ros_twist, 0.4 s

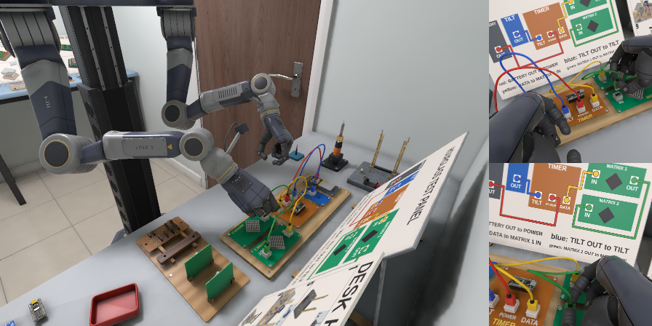R 629 41 58, 11 48 -87, 99 -14 5, 0, tips 18 36 106, 19 54 108, 7 45 63, -10 43 56, -22 42 51. L 533 166 91, -1 -40 -92, -100 1 0, 11, tips 18 -29 107, 18 -65 108, 6 -44 74, -10 -40 66, -22 -39 60. Base. Camera 913 -362 491, -57 63 -53, 74 68 1

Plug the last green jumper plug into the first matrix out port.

right_twist: {linear: {x: -0.006, y: -0.002, z: -0.031}, angular: {x: 0.21, y: 0.04, z: 0.42}}
right_gripper: {position: 0.000}
right_thumb: {thumb_x: 0.000, thumb_y: 0.000, thumb_z: 0.000}
right_index: {index_x: 0.000, index_y: 0.000, index_z: 0.000}
right_middle: {middle_x: 0.000, middle_y: 0.000, middle_z: 0.000}
right_ring: {ring_x: 0.000, ring_y: 0.000, ring_z: 0.000}
right_little: {little_x: 0.000, little_y: 0.000, little_z: 0.000}
left_twist: {linear: {x: 0.000, y: -0.001, z: 0.000}, angular: {x: 0.00, y: 0.00, z: 0.00}}
left_gripper: {position: 0.011}
left_thumb: {thumb_x: 0.000, thumb_y: 0.000, thumb_z: 0.000}
left_index: {index_x: 0.000, index_y: 0.000, index_z: 0.000}
left_middle: {middle_x: 0.000, middle_y: 0.000, middle_z: 0.000}
left_ring: {ring_x: 0.000, ring_y: 0.000, ring_z: 0.000}
left_little: {little_x: 0.000, little_y: 0.000, little_z: 0.000}
cmd_vel: {linear: {x: 0.000, y: 0.000}, angular: {z: 0.000}}
